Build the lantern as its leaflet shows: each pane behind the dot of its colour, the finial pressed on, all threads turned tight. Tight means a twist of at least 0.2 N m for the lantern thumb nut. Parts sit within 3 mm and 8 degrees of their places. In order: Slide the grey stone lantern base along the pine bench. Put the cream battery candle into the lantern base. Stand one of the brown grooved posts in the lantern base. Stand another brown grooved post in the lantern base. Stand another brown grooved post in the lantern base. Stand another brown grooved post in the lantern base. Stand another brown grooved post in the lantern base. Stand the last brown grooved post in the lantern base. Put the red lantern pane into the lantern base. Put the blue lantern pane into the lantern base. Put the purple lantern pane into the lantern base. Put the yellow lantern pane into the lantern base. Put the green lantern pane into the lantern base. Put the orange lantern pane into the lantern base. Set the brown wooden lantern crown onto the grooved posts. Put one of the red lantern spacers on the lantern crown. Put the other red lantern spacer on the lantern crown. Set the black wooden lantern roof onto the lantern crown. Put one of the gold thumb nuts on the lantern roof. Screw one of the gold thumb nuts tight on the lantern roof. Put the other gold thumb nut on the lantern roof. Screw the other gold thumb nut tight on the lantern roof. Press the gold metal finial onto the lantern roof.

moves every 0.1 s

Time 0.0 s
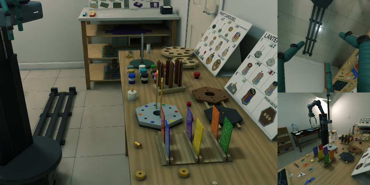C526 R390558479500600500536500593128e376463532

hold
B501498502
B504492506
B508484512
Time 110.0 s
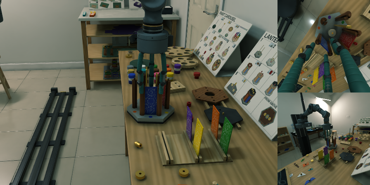C526 R511602472500600501503499600067e460502457

hold
hold
hold
R500495500
R500488500
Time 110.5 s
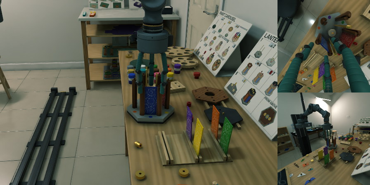C526 R511601472500600501503499600072e460501457

R499478500500501499500
R498468500500502498500
R502462496500508496500
R509460487501517494500
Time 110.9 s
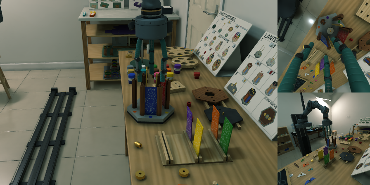C526 R511588471504600501508499600072e456491456

R518467477503527493500
R526481469504535493500
R533494465506538494500
R535504465507539494500
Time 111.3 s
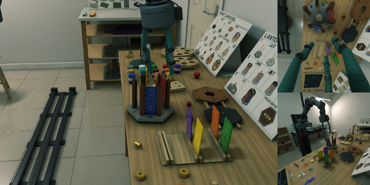C526 R522579459515599503553490584072e455487449

R534511465507539494500
R533516467508537493500
R530519471508534493500
R526520477508529494500
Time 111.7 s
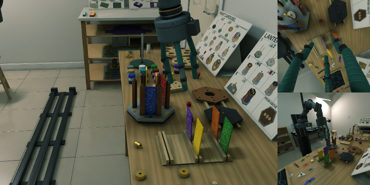C526 R536585445525597503588476540072e461497441

R521519484507524494500
R515518490506519493500
R509515496504512494500
R504512499502505497500
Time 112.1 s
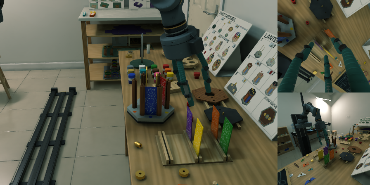C526 R542592440533594504594467511072e462503438

R502508500
hold
R500501500
hold
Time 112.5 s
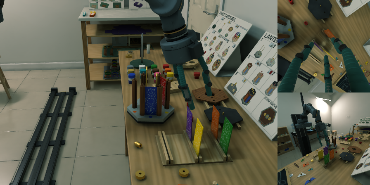C526 R543595440534594504593466510072e463504438

R500500501
R500503501
R501508501
R501512500
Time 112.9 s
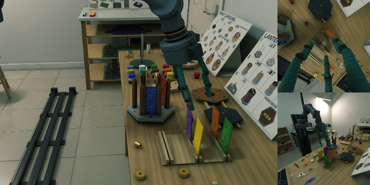C526 R543596440534594504593466510072e463505438

R502514500
R502514500
R501510500
R501506500
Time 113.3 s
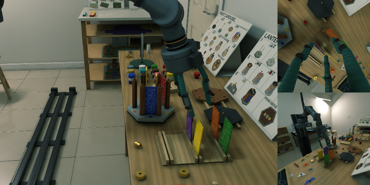C526 R544602440534594504594466510072e464510438

hold
hold
hold
R499500500500500500485
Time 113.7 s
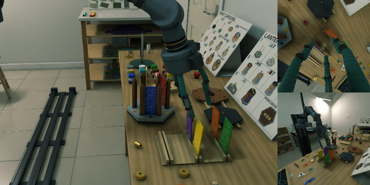C526 R544602440534594504593466510072e464510438

R499499500
R500499500
hold
hold
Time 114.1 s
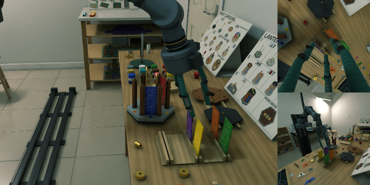C526 R544602440534594504593466510064e464510438

R500498500
R499491500
R498483501
R494474504500500501500
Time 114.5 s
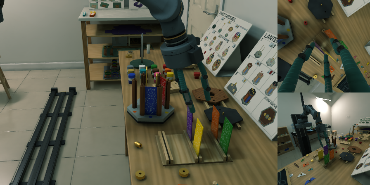C526 R543597440534594504593466510063e463507438

R489468508499501503500
R484463515498503504500
R479461521498505504500
R475463525498506505500
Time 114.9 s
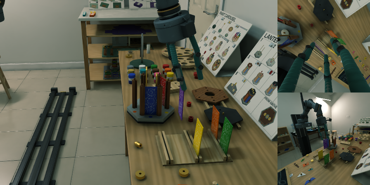C526 R536581447530595500595470506063e458494444

R473466528498508505500
R473469531498510505500
R472472533498511504500
R471476535498512504500
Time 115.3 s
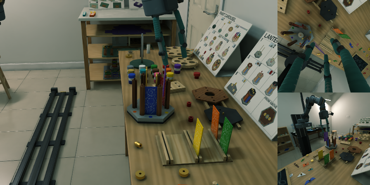C526 R524567461525597494597475492063e450482455

R471479536498513503500
R471482538498514502500
R471486539498515501500
R474491537498516500500
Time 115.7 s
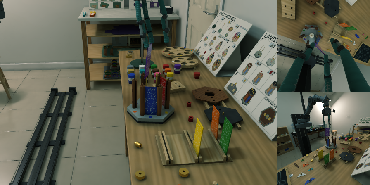C526 R513561475521597488594476475063e442477468

R477496534499515499500
R482501529500513498500
R487505523501511497500
R492509517503509496500
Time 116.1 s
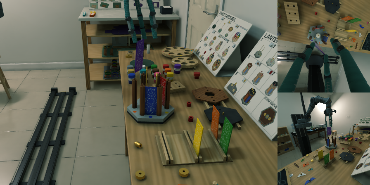C526 R504561489522596483585473455063e436475478

R495512512503507495500
R498511507502504496500
R499510503
R500506500
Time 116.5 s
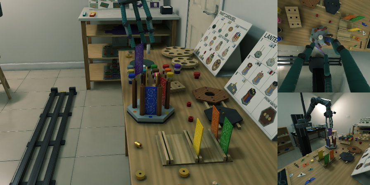C526 R503566491525595484581470450063e433475481

hold
hold
hold
hold
hold
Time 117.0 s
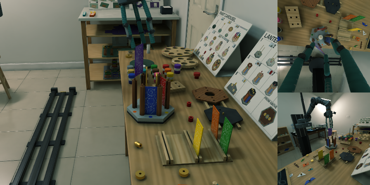C526 R503566491525595485581470450063e434475481

hold
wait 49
R500502500
R500504500
R500506501
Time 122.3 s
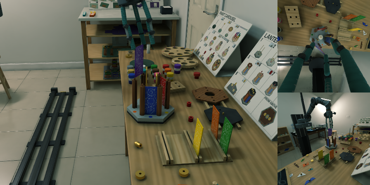C526 R503567491525596484581470450063e434475481

R500506501
R500505500
R500505500
R500505500
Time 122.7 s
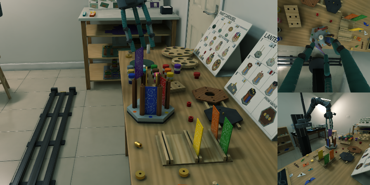C526 R503569491525596484581470450063e434476481

R500505500
R500504500
R500502500
hold
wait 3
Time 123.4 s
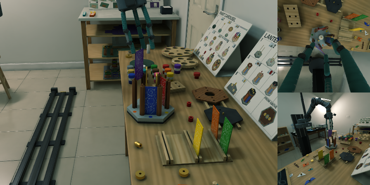C526 R503571491525596485581470450063e435477482

R500507500
R500515500
R500523500
R500527500
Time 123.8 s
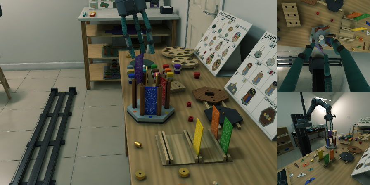C526 R503577491525596484581470450063e436479482

R500529500500500499500
R500528500
R500525500
R500521500
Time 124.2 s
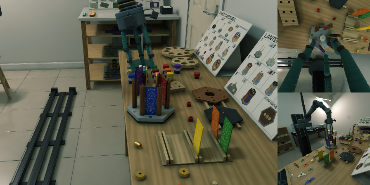C526 R503589491526595484581470450063e439485484

R500515500
R500510500
hold
R500501500
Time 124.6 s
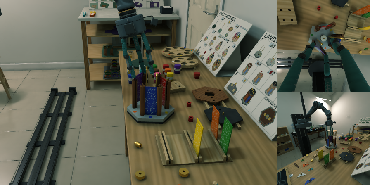C526 R503594491526595484581470450063e441488485

hold
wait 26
R500500500500501500510
R500500500500501500508
hold
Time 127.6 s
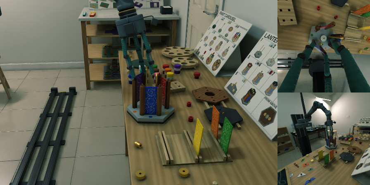C526 R503594491526595484581470449067e441488485

hold
hold
R500493501
R499484500500499500500
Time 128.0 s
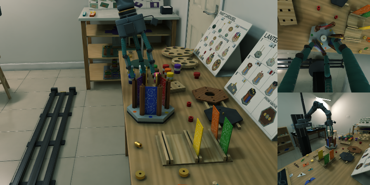C526 R503593491526595484581470449072e440487485

R502477494500497499500
R507473484500495499500
R516476471500493499500
R523484461500490500500
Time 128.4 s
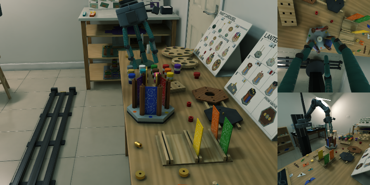C526 R507582485529595486584468455072e439480479

R526491455499488500500
R527495455499487500500
R527498456500488500500
R527501455500488500500
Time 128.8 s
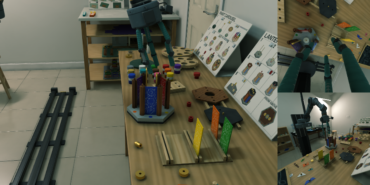C526 R518579465530595491591468472072e446480463

R528503455500488500500
R528504455500488499500
R528506455500488499500
R527508456500488499500
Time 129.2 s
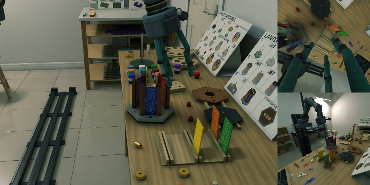C526 R531581446531595496594468489072e454486447

R527510458501488498500
R526512460501489498500
R523513464500491498500
R520515471500492497500
